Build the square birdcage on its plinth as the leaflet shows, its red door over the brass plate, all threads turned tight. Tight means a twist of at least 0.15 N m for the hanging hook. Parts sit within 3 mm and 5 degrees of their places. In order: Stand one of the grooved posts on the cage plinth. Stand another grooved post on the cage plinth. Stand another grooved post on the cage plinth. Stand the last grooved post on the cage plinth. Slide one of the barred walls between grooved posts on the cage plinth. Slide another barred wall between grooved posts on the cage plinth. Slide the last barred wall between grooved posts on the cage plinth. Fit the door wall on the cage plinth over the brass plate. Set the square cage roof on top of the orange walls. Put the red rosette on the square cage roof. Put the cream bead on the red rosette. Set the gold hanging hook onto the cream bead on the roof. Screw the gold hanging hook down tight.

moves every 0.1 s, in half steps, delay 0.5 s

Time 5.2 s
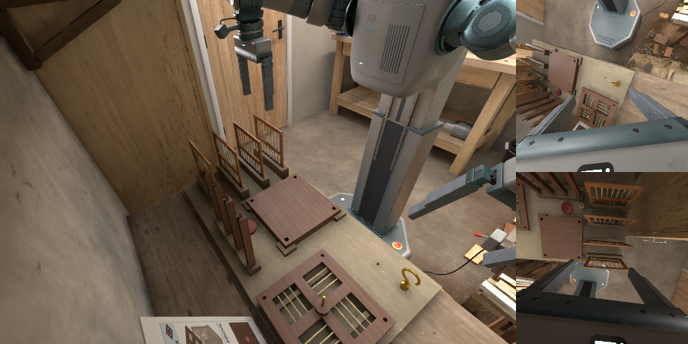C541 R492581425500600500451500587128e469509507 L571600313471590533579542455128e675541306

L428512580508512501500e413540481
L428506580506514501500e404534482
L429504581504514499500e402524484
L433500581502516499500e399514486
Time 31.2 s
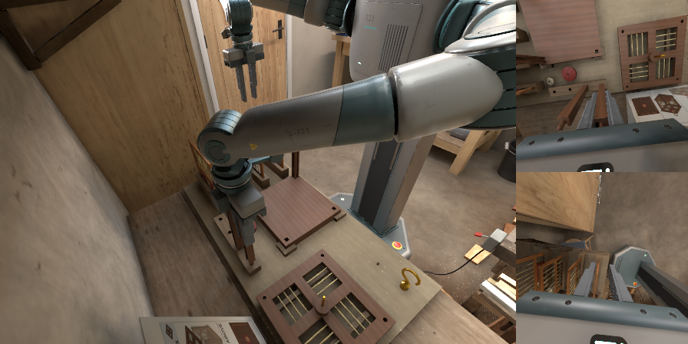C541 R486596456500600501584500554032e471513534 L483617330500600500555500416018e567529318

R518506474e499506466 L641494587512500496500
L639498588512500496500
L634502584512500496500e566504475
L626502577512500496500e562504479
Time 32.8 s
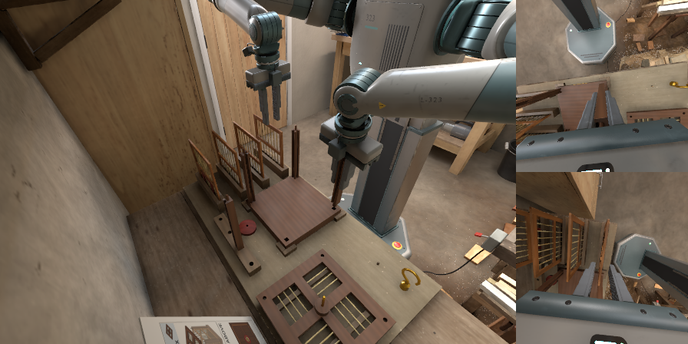C541 R501601429500600500584500554032e468512504 L543616365504598517555512417018e603527301

hold
hold
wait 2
L501508502498500501500
L501514502
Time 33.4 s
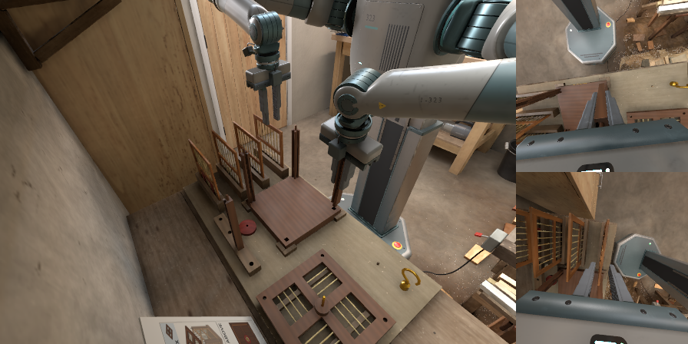C541 R501601430500600500584500554032e468512505 L543616365504598517555512417018e603527301

L502514499
L499506496
L498502491
R501500502 L498504487
L499506496492500503500
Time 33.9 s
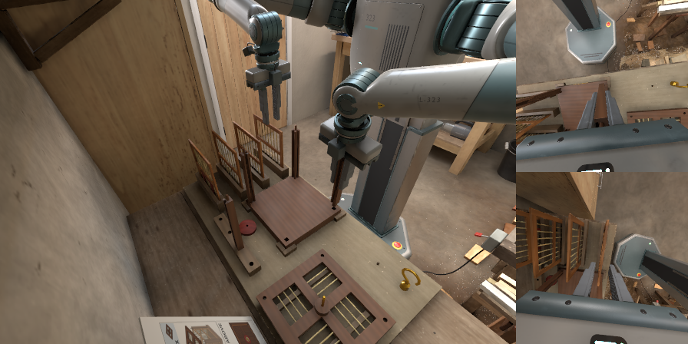C541 R501601430500600500584500554032e468512505 L543616365504599517555512417018e602527301

L502506506488500504500
L504506519478500507500
L505508526475500507500
L505512526475500507500e438482521
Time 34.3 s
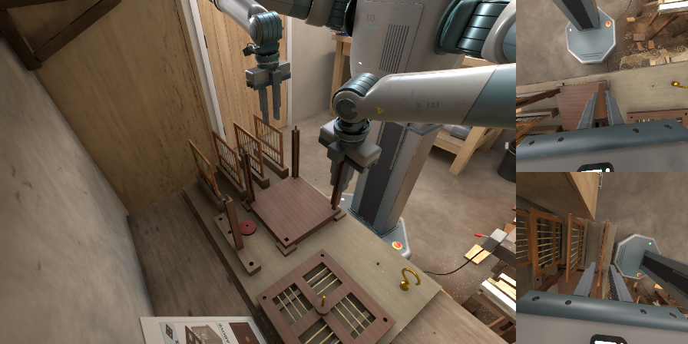C541 R501601430500600500584500554032e468512505 L543618365504598517555512417018e603528301

L504514522482500503500
L502512513
L502510509496500501500
hold
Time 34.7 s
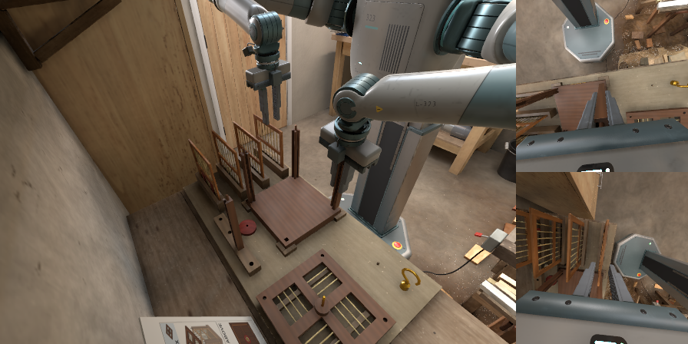C541 R502601430500600500584500554032e468512505 L543619366502599510555508417018e598527302

L502502503
hold
hold
L501498502500500500522
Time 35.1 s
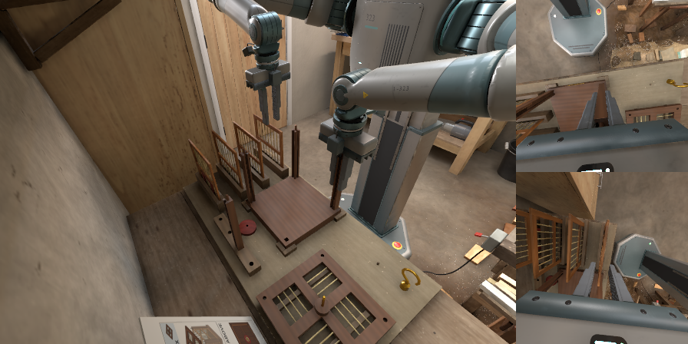C541 R501601430500600500584500554032e468512505 L543621369500600500555500416018e591526305

hold
hold
hold
hold
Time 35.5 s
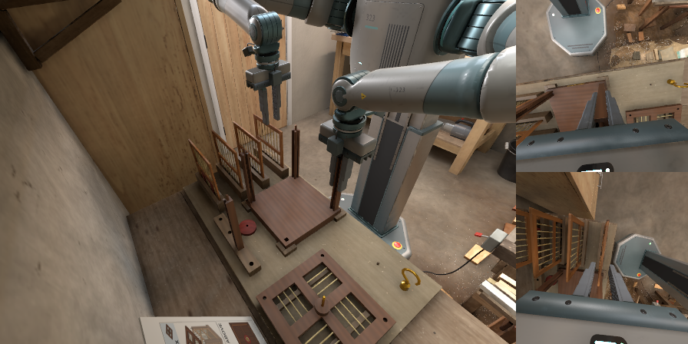C541 R501601430500600500584500554032e468512505 L543622369500600499555500416018e591526305

hold
hold
hold
hold
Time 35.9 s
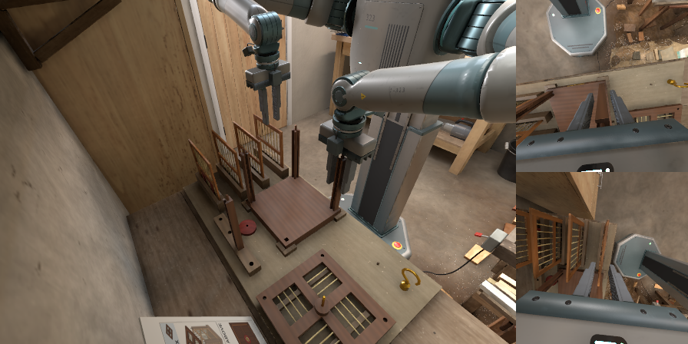C541 R501601430500600500584500554032e468512505 L543622369500600499555499416040e591526305

hold
hold
hold
hold
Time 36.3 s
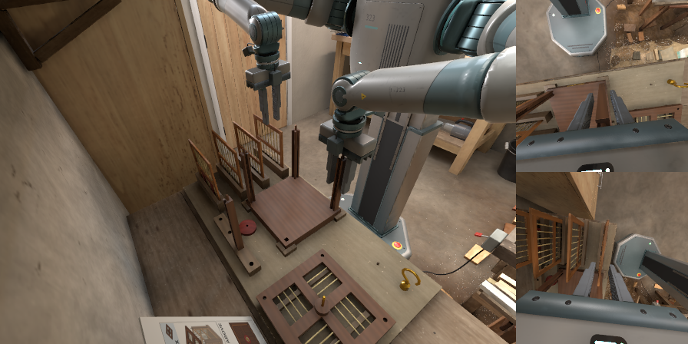C541 R501601430500600500584500554032e468512505 L543622369500600499555500416040e591526305

L488500494
L470498483
L439498469
L413498458
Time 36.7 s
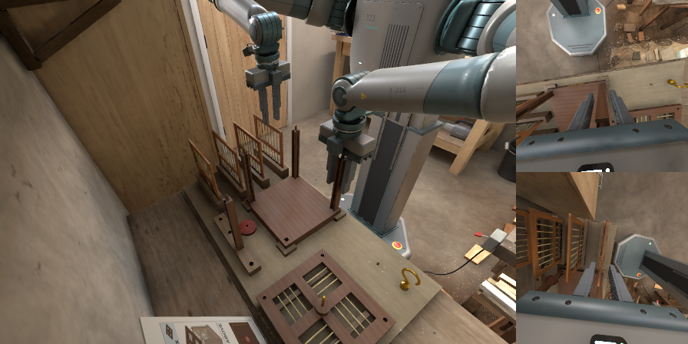C541 R501601430500600500584500554032e468512505 L543622369500600499555500416040e591526305

L387500453e456504518
L369500453e442504526
L358500455501500502500e429504536
L355500457
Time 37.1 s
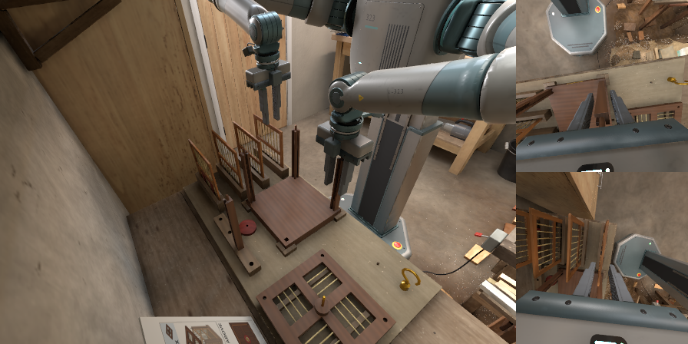C541 R501601430500600500584500554032e468512505 L539622366500600499555500416040e590526305

L355500457
L359500459
L374502463
L391504469e427520550
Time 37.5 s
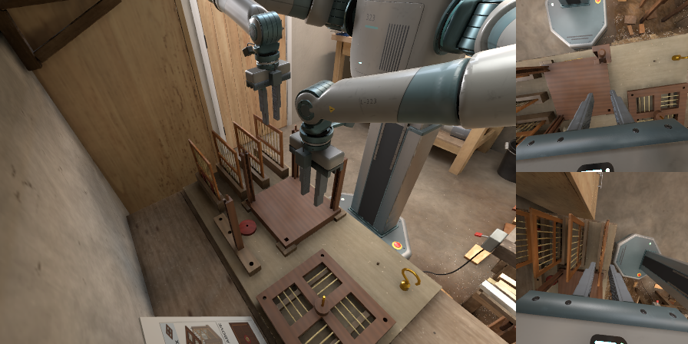C541 R501601430500600500584500554032e468512505 L521622359500600500555500416040e584527308

L420504478e441518542
L448502484
L474500492
L490498497
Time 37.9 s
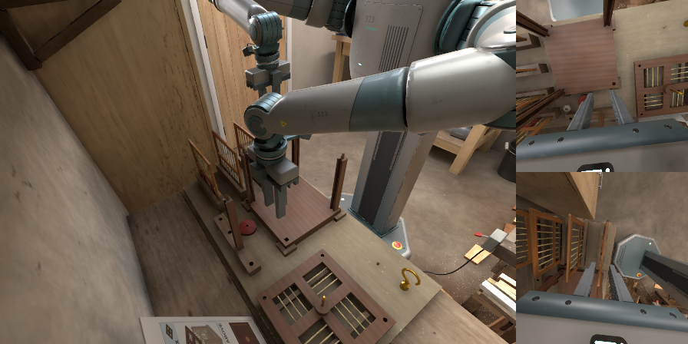C541 R501601430500600500584500554032e468512505 L497623351501600501555500416040e571529315

L498498501498500501500
L501498502
hold
hold
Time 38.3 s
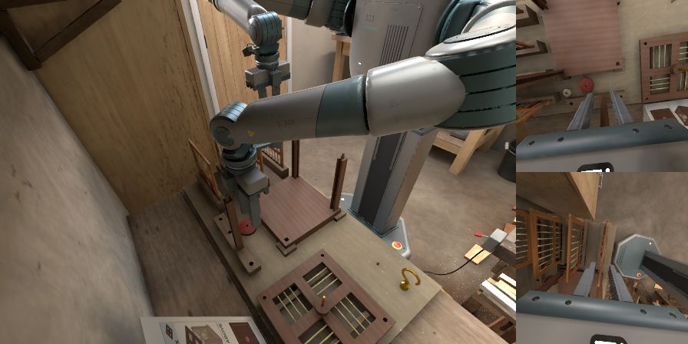C541 R501601430500600500584500554032e468512505 L483624347500600501555500416040e561532322

L491498492
L478498484
L465498474
L459498473
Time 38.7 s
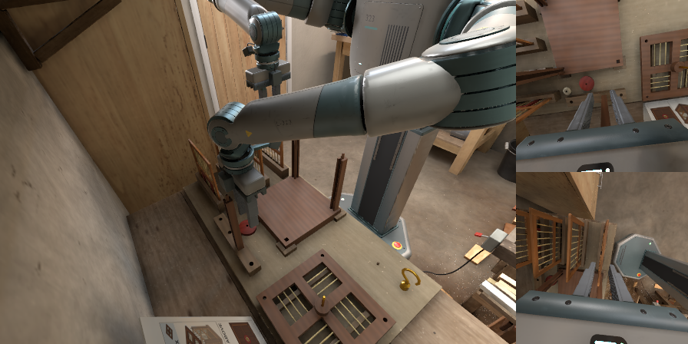C541 R501601430500600500584500554032e468512505 L482624347500600500555500416040e561532322

L465500477
L475498484
L488498491
hold
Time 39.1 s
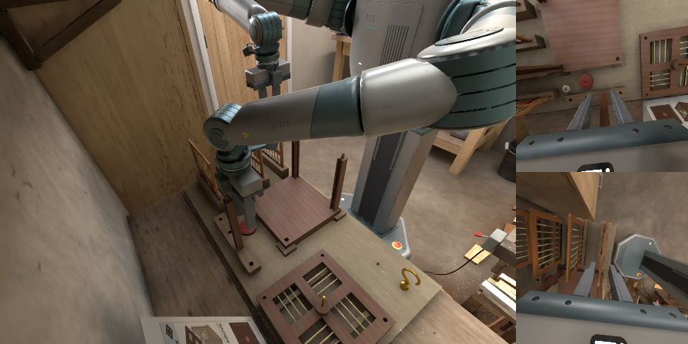C541 R501601430500600500584500554032e468512505 L479623345500600500555500416040e559534324

L502498499
L503498500500500500460
hold
L501498502
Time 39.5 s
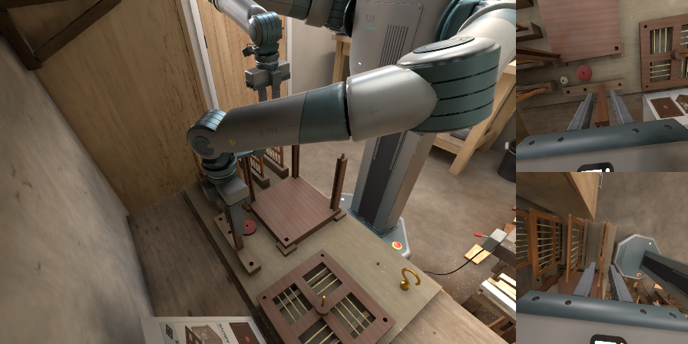C541 R501601430500600500584500554032e468512505 L474624341500600500555500416040e556535326

hold
hold
hold
L503480500
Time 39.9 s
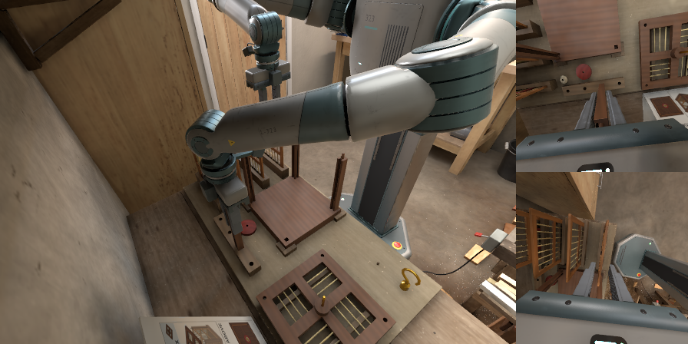C541 R501601430500600500584500554032e468512505 L474624341500600500555500416017e556536327

L503464500498502501500
L506452501500508500500e501476502
L514456505502518499500e504476499
L532464506503546498500e518482487
L550472510506574495500e528494477
